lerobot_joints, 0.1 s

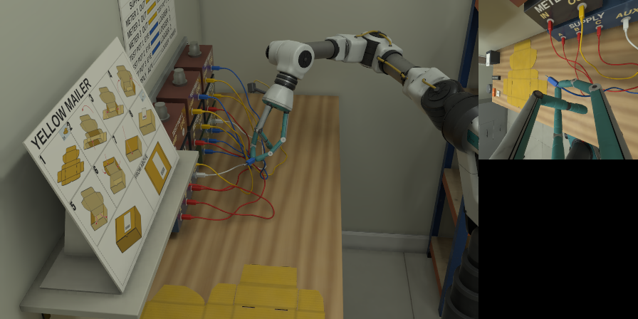R joints 60 92 -42 112 -76 64 -13, 537 -336 208, 51 34 -79, -66 -44 -61, 32, tips 0 53 154, 7 3 199, -6 3 198. Torso joints 261. Base. Camera 891 945 1038, -20 -82 -53, -97 25 -3
{"j1.pos": 60.3, "j2.pos": 91.8, "j3.pos": -41.5, "j4.pos": 112.4, "j5.pos": -76.4, "j6.pos": 63.8, "j7.pos": -13.3, "grip.pos": 19, "thumb_x.pos": 0.0, "thumb_y.pos": 52.9, "thumb_z.pos": 154.4, "index_x.pos": 7.4, "index_y.pos": 3.2, "index_z.pos": 198.7, "middle_x.pos": -6.2, "middle_y.pos": 3.0, "middle_z.pos": 198.2, "t1.pos": 261.5, "forward.pos": 0.0, "left.pos": 0.0, "turn_left.pos": 0.0}

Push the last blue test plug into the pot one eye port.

{"j1.pos": 63.9, "j2.pos": 87.9, "j3.pos": -37.0, "j4.pos": 112.9, "j5.pos": -86.4, "j6.pos": 71.5, "j7.pos": 4.2, "grip.pos": 20, "thumb_x.pos": 0.0, "thumb_y.pos": 53.4, "thumb_z.pos": 154.7, "index_x.pos": -8.4, "index_y.pos": 1.5, "index_z.pos": 193.4, "middle_x.pos": 8.5, "middle_y.pos": 1.2, "middle_z.pos": 193.0, "t1.pos": 261.5, "forward.pos": 0.0, "left.pos": -0.2, "turn_left.pos": 0.0}
